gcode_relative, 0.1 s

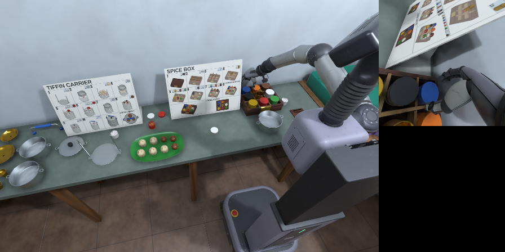R 616 -25 98, 0 0 -100, 64 77 0, 57, tips 12 5 104, 20 74 105, 5 75 105, -8 33 56. Base. Camera -263 485 916, 62 -10 -78, -19 -98 -2

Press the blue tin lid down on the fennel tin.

G91 G1 X0.6 Y-0.3 Z-5.6 A0.0 B0.0 C0.0 S57.7
